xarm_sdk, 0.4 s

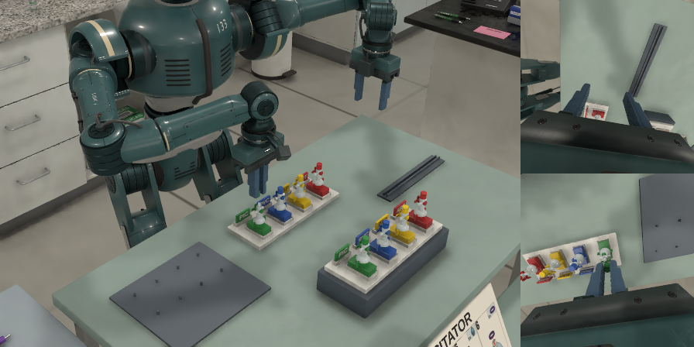R 423 -51 126, 0 0 -100, 20 -98 0, 12. L 340 344 187, 0 -1 -100, 98 19 0, 60. Base. Camera 1382 -754 946, -67 50 -55, 59 81 1
right.set_servo_cartesian([423.4, -51.0, 126.4, 179.9, -0.1, 11.4])
right.set_gripper_position(90)
left.set_servo_cartesian([339.7, 344.2, 186.8, 179.8, 0.6, 100.9])
left.set_gripper_position(467)
base.move(0.0, 0.0, 0.0)

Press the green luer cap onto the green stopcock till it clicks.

right.set_servo_cartesian([423.1, -44.8, 117.4, 180.2, -0.3, 11.3])
right.set_gripper_position(47)
left.set_servo_cartesian([339.6, 344.0, 187.0, 179.8, 0.6, 100.9])
base.move(-0.2, 0.1, 0.0)
